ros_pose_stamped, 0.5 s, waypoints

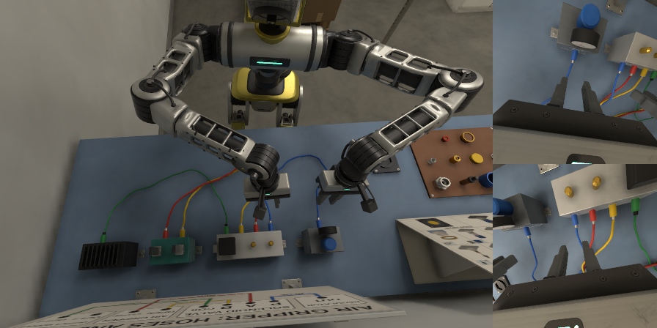R 505 27 1018, 21 17 -96, 15 -98 -14, 28. L 482 186 1020, 24 -12 -96, 14 -98 15, 29. Base. Camera 654 -23 1670, -38 -4 -93, -8 100 -1
right_pose: {position: {x: 0.5053, y: 0.0275, z: 1.0183}, orientation: {x: -0.988, y: -0.066, z: -0.111, w: 0.079}}
right_gripper: {position: 0.0285}
left_pose: {position: {x: 0.4817, y: 0.1864, z: 1.0202}, orientation: {x: 0.988, y: 0.078, z: 0.117, w: 0.068}}
left_gripper: {position: 0.0285}
base: {forward: 0.0000, left: 0.0000, turn_left: 0.000}

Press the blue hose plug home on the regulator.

right_pose: {position: {x: 0.4508, y: 0.0239, z: 1.0696}, orientation: {x: -0.989, y: -0.066, z: -0.110, w: 0.080}}
left_pose: {position: {x: 0.4279, y: 0.1751, z: 1.0712}, orientation: {x: 0.988, y: 0.080, z: 0.111, w: 0.068}}
base: {forward: 0.0004, left: 0.0000, turn_left: 0.000}
